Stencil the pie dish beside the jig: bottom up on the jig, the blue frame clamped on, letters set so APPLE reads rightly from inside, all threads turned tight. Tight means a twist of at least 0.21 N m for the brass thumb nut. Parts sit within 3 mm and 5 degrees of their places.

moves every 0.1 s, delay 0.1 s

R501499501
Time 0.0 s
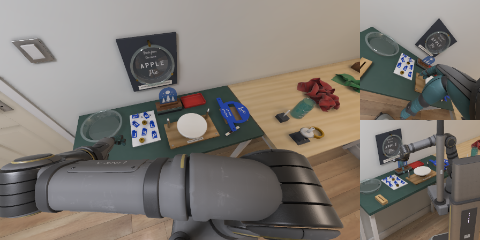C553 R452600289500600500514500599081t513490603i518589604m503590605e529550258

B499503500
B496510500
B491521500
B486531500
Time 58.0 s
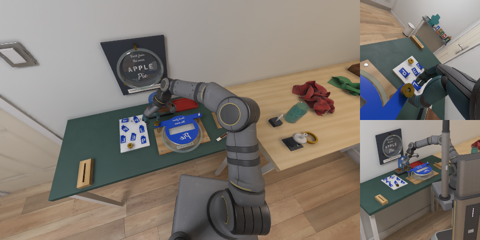C553 R466643352500600500405501469035t508514604i520561605m505561605e539573308

R531499471t509506500i500501500
R535499490t514511501
R533500514t506507500
R519500533t501501500
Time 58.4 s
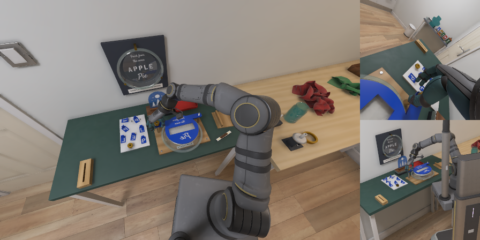C553 R474643345500600501405500469033t514517605i520562605m505562605e545566302

R502500541t498499500
R484500539
R472501531m497488499
R469501511i497492499m498488498
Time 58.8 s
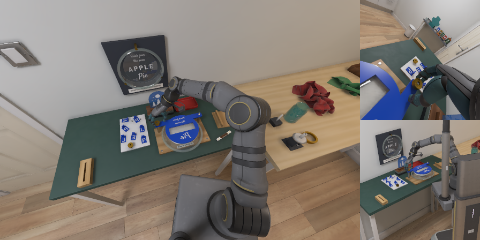C553 R474643355500600500405500468039t513517605i522570606m506566606e545571307

R470500486i498491499m500497499
R483499467i500498500m500501500
R499499459
R519499463i500501500
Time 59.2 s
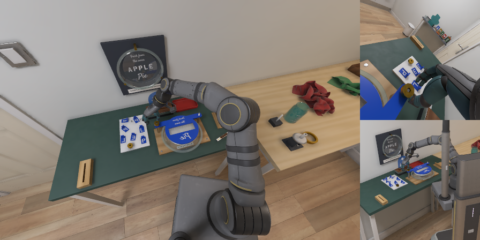C553 R466643352500600500405501469036t508513604i520561605m505561605e540573308

R531499471t509506500
R535499490t513512501
R533500514t506507500
R519500533t501502500
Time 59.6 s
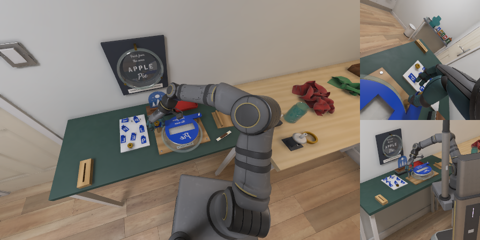C553 R474643345500600501405500469033t514517605i520562605m505562605e546566302

R502500541t499499500
R484500539t498499500
R472501531m497488498
R469501511m498488498
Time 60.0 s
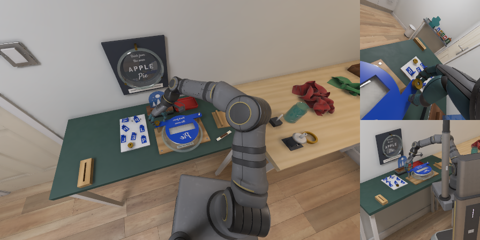C553 R474643355500600500405500468039t513517605i522570606m506567606e545571307

R470500487i498491500m500497500
R482499467i500498500
R499499459m500502500
R518499463e517472476
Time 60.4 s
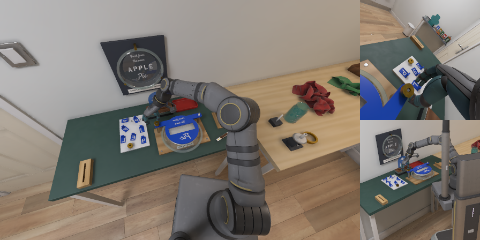C553 R466643352501600500405501469035t508514604i520561605m505561605e540573308

R531499470t510505500m500501500e520476477
R535499490t515511501
R533500514t507507500
R519500533t501502500
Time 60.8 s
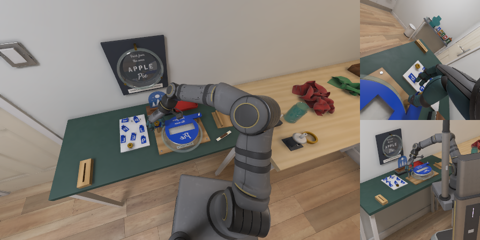C553 R474643345500600501405500469033t514517604i520562605m505562605e545566302

R502500541t498499500
R484500539
R475501530m497488498
R482501507m498488498
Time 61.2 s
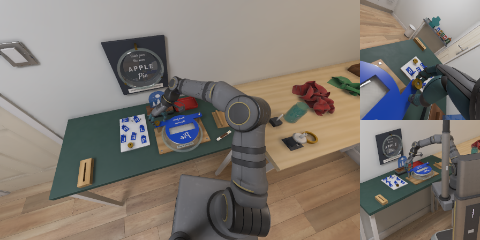C553 R474643355500600500405500468039t513517604i523570606m506567606e544571307

R494500482i497491499m500497499
R502498476i499497500m500501500
R504498482i499500500
Ri500501500
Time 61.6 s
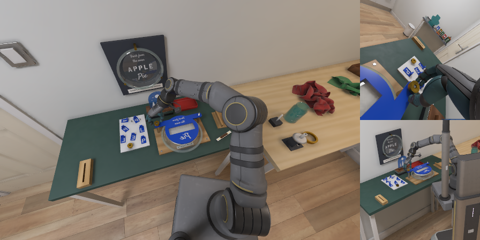C553 R471643352500600500405500469032t513516605i520561605m505561605e542571307

Rt500502500i501498500m500498500
Rt500508500i501492500m500492500
R501499500t500503500i500498500m500499500
Rt501512498i499495499m500495499
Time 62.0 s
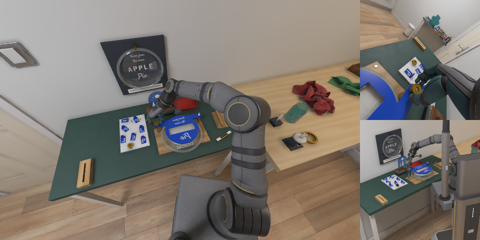C553 R472643351500600500405500469025t513520605i520557605m505558605e543570305

Rt502521493i499491497m500491496
Rt503529489i498486496m499486495
hold
Rm499486495
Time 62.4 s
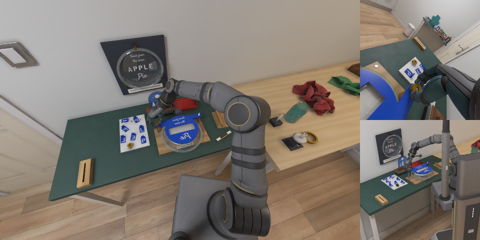C553 R472643351500600500405500469019t514524604i520554605m505557604e543570305

R500500500
Rt502527489i499488496
hold
hold
Rt500514496i499494499m501493498
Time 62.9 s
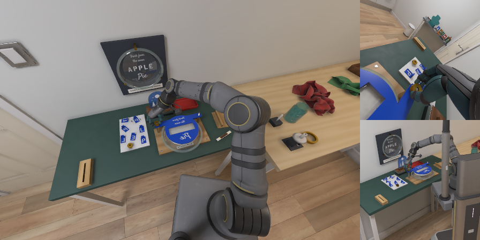C553 R472643351500600500405500469019t514524604i520554605m505556605e543570305

R501499500t501500500i499500500m500499500
Rt500499500i499501500m500501500
Rt500499500i500502500m499502500
Rt500499500i500502500m500502500
Rt500498500i500503500m500503500
Rt499494500i500506500m500505500
Rt499495500i500505500m501504500
Rm501501500
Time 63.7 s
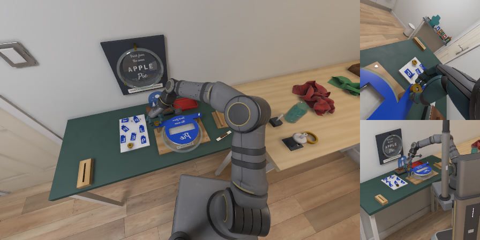C553 R472643351500600500405500469028t514520605i520559605m504561605e543570305

hold
hold
R500500500t499500500
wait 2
R505500500
R513500499
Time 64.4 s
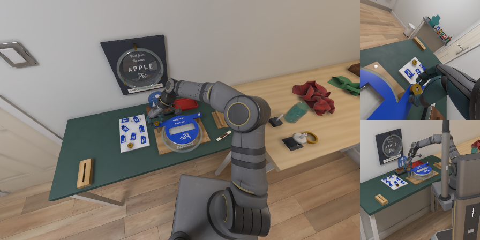C553 R472643351500600500405500469033t513516605i520562605m505562605e543570305

R517500505
R515499517
R503500525
R487500527i500497500
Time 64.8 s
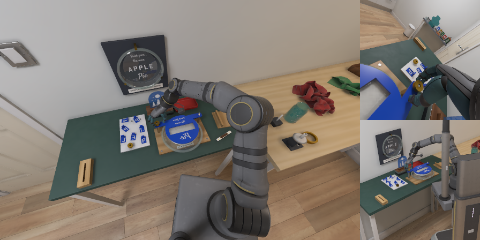C553 R475643352500600500405500469039t513516605i521567606m505568606e545570305

R475500515i499491500m500492499
R469500495i499489500m500498500
R475499475i499496500
R491499461i500500499m500501500
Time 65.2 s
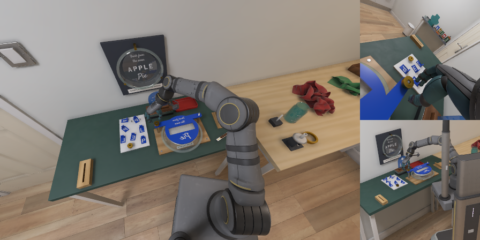C553 R468643356500600500405500469032t513516605i520561606m505561605e540574309

R510499460i500502500
R527499465t505503500
R527499481t514508501
R514499508t513512500
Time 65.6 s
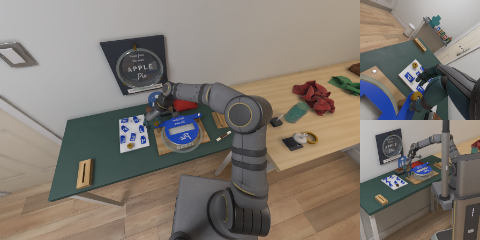C553 R470643345500600500405500469038t508511605i520562606m505562605e542568303

R502500524t503503500
R498500522t499500500
R498499512
Rt498499500
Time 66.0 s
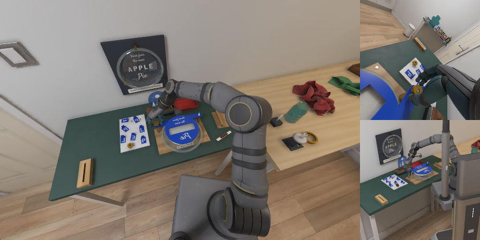C553 R472643350500600500405500469032t514517605i520562606m505562605e544569305

Rt499505500i500494500m500494500
Rm500490500
Rt500505500i500494500m500495500
R501499500t500505500i500494500m500500499
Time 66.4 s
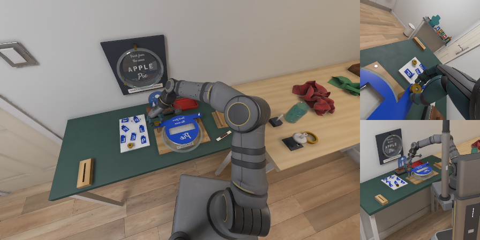C553 R472643351500600500405500469024t513521605i520557606m505557606e543570305

Rt500506498i500496499m500496498
Rt501516495i499492497m500490496
Rt502520493i498490496m500488496
hold
Rt502520494i498490497m500489496
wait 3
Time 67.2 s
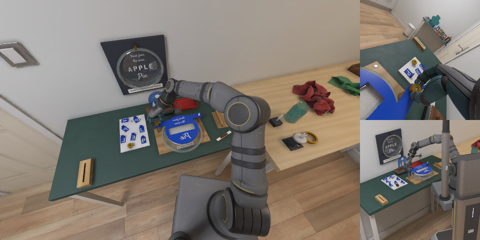C553 R472643351500600500405500469020t513523604i520555605m506556605e543570305

R501500500500507500500
R501500500500513500500
R501499500500518500500
R501499500500519500500
R501500500500519500500
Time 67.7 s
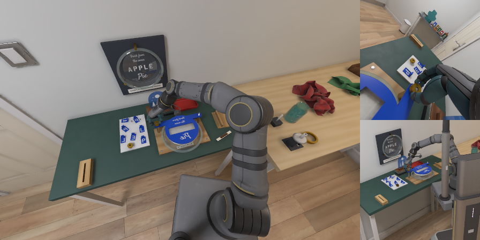C553 R472643351501600500402501479020t512523604i520555605m506556605e544568304

R501499500500519501500
R501499500500518501500
R501499501500518500500
R501499501500518500500t504520493m499489496
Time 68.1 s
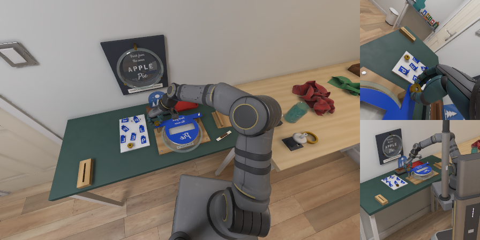C553 R471643351500600500400500499020t512523604i520555605m506556605e544564300

R501499500500519500500
R501499500500519500500
R501499500500519500500
R501499500500519500500
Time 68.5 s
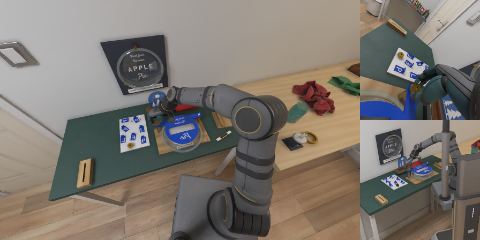C553 R471643351500600500402500519020t512523604i520555605m506556605e543561296

R501499500501519500500
R501499500501520500500t504521493i498489497m499488496
R501499500500520500500t505524491i498487496m499487495
R502500500500521500500t506526489i498486495m499485494
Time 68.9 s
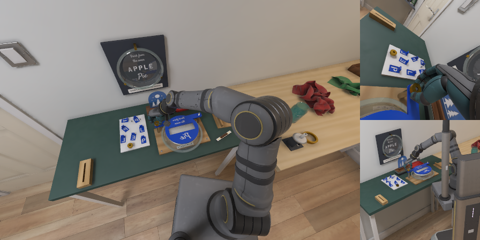C553 R471643351500600500408500539020t512523604i520555605m505556605e541558291

R502500500500522500500t506528489i498485495
R501500500500522500500
R501499500500522500500
R501499500500518500500
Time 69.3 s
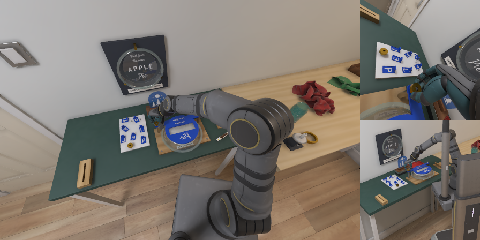C553 R472643351500600500419500559019t511524604i521555605m505555605e536555286

R501499501500514500500
R502499501500510500500
R502499501500509500500
R502499501500508500500t509527488
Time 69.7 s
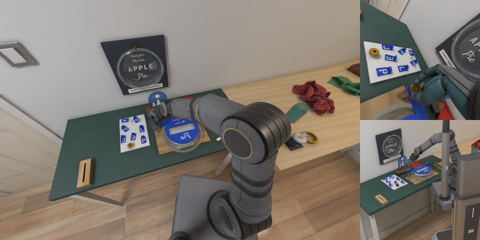C553 R471643351500600500430500571019t510524604i521554605m505555605e532554282

R502499501500508500500
R502500500500508500500
R501499500500508500500
R501499500500508500500
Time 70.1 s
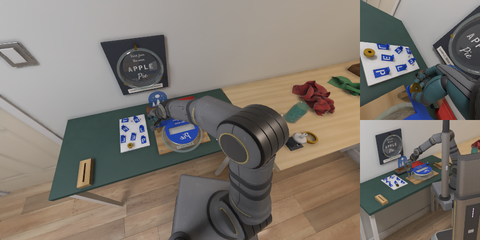C553 R472643351500600500436500577019t510524604i521555605m505555605e530554280

R501499500500508500500
R501499501500508500500
R501499501500508500500t510527488i496485494
R501499500500500500500
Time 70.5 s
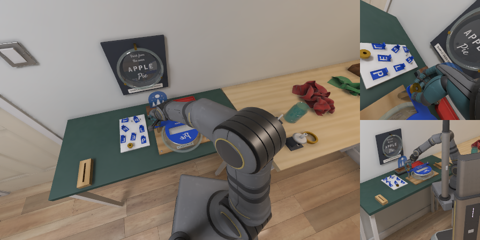C553 R471643351500600500442500582018t510524604i521554605m505555605e528554278

hold
hold
Rt511528489i498485495
hold
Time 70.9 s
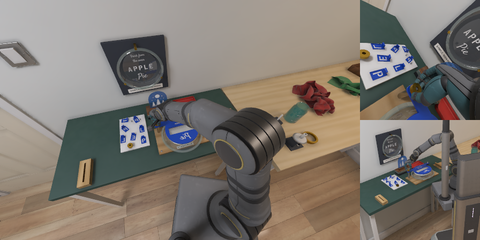C553 R471643351500600500442500582019t510524604i520555605m504555605e528554278

Rt511526490i498486495m500486494
Rt505513496i498493498m500493497
Rt499500500i499500500m499500500
Rt500499500i500501500m500501500
Rt500499500i500501500m500501500
Rt501498500i500502500m500502500
Rt501497500i500503500m500503500
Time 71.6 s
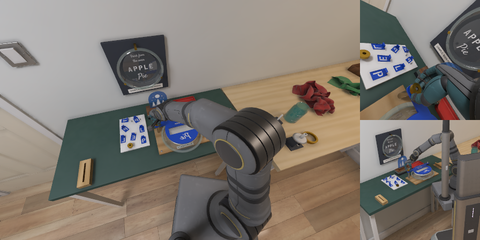C553 R471643351500600500442500582023t510522604i520557606m504557606e528554278

Rt502491500i500509500m500509500
Rm501507500
Rt502495500i500505499
hold
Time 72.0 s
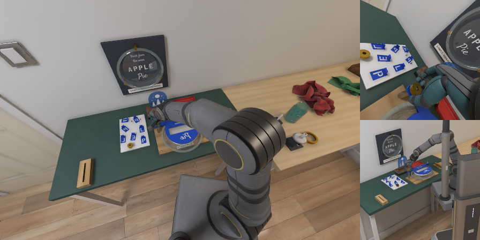C553 R471643351500600500442500582037t511515604i520564606m504565606e528554278

hold
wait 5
R501494500
R500485500500499500500m500499499
R492478495500493500500t500501501i500499501
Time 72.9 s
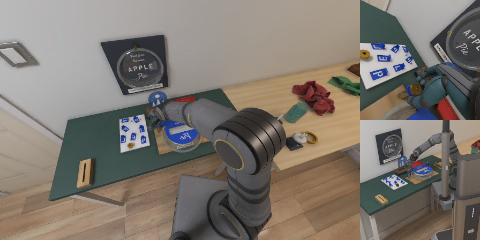C553 R471642351500600500442500582040t513513604i520566605m505566606e528553278

R480476488500484500500m500499500
R466481478500473500500t500501500
R455487471500463501500
R450497468500457501500
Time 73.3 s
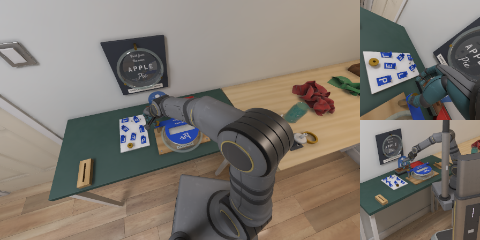C553 R465636347501600500429501570038t513514605i520565606m505565605e530553277

R450506469499454501500
R453517471499453501500
R457526473499453501500
R462533476500455502500
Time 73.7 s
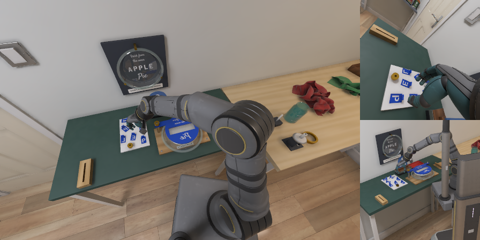C553 R449638337501600500404501528038t513514604i520565606m505564605e529556285

R468536480500458502500
R475534484500464502500
R482529488500472501500
R489520492500481501500
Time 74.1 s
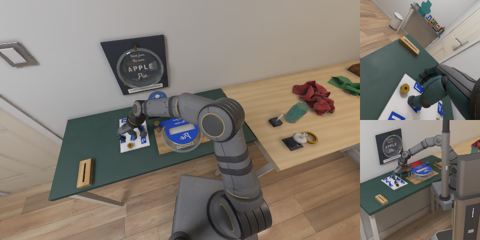C553 R439649331500600500401500485038t513514604i520565606m505564605e525567299

R495512496
R498505498
hold
hold
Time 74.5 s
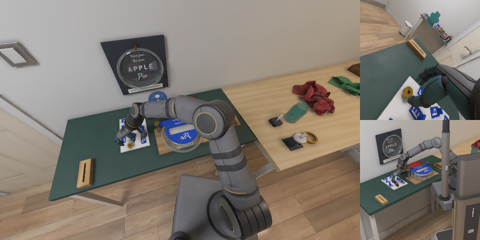C553 R437653329500600500404500473038t513514604i520565606m505564605e523573304

hold
R501508500
R502517500
R502524500
R502524500
